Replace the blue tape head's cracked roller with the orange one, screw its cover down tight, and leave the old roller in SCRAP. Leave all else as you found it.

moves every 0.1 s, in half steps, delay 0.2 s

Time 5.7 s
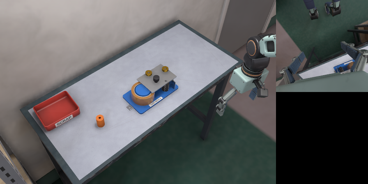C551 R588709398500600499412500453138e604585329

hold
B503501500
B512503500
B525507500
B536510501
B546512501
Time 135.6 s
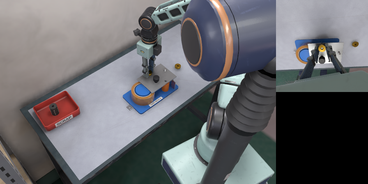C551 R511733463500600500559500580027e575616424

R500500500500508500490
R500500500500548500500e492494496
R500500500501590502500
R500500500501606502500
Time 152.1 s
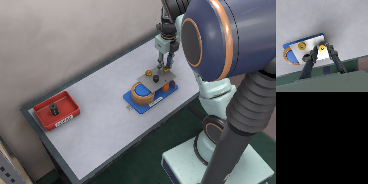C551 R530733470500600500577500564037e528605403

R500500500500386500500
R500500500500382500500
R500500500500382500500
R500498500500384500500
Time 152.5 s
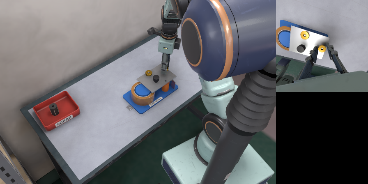C551 R530733470500600500517500599037e533603404

R500498500502384499500
R500500500502382499500
R500500500500384500500
R500500500499382498500
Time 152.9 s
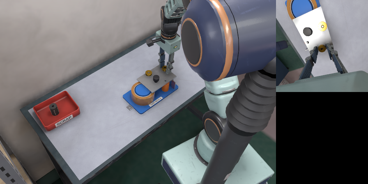C551 R530733470500600500433500575037e541602406

R500500500499384498500
R500500500500382500500
R501500502500382500500
R500500500499380498500
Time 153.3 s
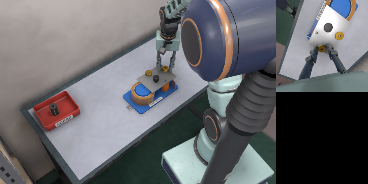C551 R530733470500600500400500496037e548601408

R500500500499380498500
R500500500500382500500e541504513
R502500499500384500500
R502500499499384498500
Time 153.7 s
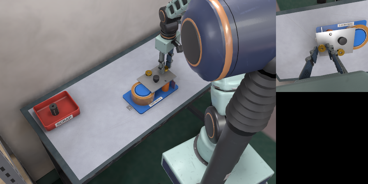C551 R530733470500600500433500425037e555602410

R500500500499384498500
R498500501499382498500
R500500500499380498500
R500500500500382500500
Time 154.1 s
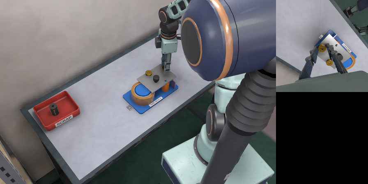C551 R530733470500600500527500404037e563603413

R502500499500382500500
R502500499499382498500
R500500500499384498500e544522516
R500500500497380500500
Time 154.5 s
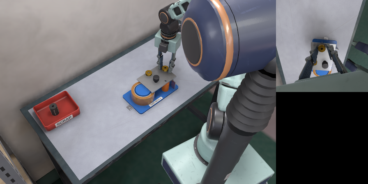C551 R530732470500600500592500461037e571606415

R501500502497384500500
R498500501500392500500
R500500500500432500500
hold
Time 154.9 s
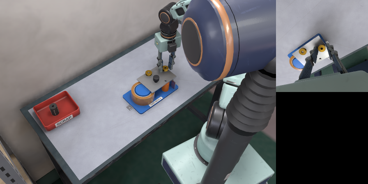C551 R530732470500600500588500547037e580611419

R500500500500496500500
R500500500500500500500
R500500500500502500483
hold
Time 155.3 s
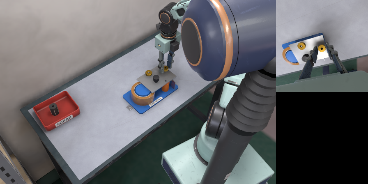C551 R530732470500600500577500564037e583612420

hold
hold
hold
hold
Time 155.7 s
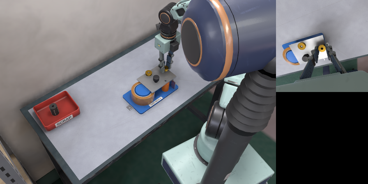C551 R529732470500600500577500564027e583612420

R500500500500508500490
R500500500500548500500
R500500500500594500500
R500500500501614502500
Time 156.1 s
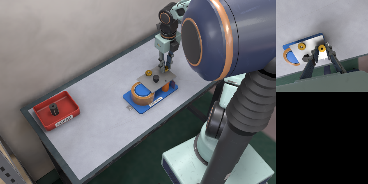C551 R529732470500600500579500562027e583612419

R500500500501616502500
R500500500503616500500
R500500500503618500500
R501500502501616502500
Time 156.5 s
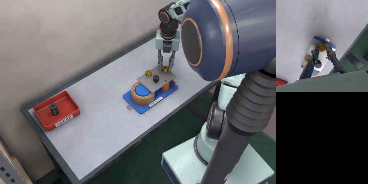C551 R529732470500600500599500488027e575608417

R501500502501616502500
R500500500503620500500
R500500500503618500500
R502500499503616500500
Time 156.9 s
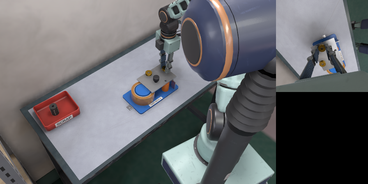C551 R529733470500600499543499410027e567604414

R502500499503616500500
R502500499503618500500
R502500499502618499500
R502500499502616499500
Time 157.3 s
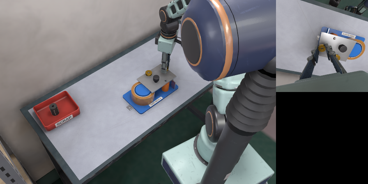C551 R530733470499600499456499410027e559602412

R502500499500618500500
R500500500500620500500
R499500498500618500500
R499500498500618500500
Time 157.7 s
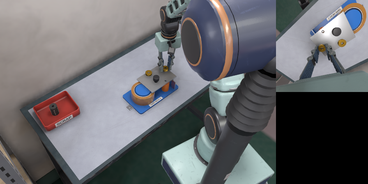C551 R530733470500600500402500478027e552601409

R499500498500616500500
R499500498501616502500
R499500498501618502500
R499500498501616502500
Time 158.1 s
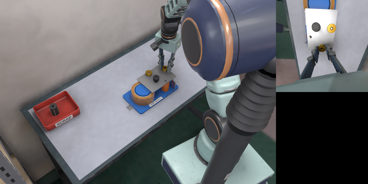C551 R530733470500600500422500562027e544601407

R499500498501618502500
R499500498501616502500
R499500498501616502500
R499500498500602500500e476506493
